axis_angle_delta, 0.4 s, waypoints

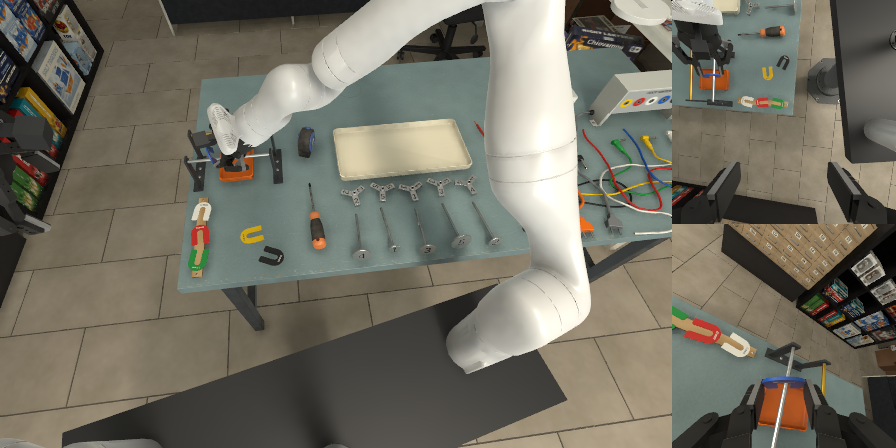R 595 61 173, 42 57 -71, 84 6 54, 42. L 378 259 385, 10 -13 -99, -99 12 -11, 85. Camera 8 -21 750, 48 -16 -86, -32 -95 0

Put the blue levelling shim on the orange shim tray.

right position: -2.9 0.5 -1.7; rotation: -0.63 -0.73 0.26 25.6; gripper: 3.2
left rotation: -0.23 -0.97 -0.04 0.1
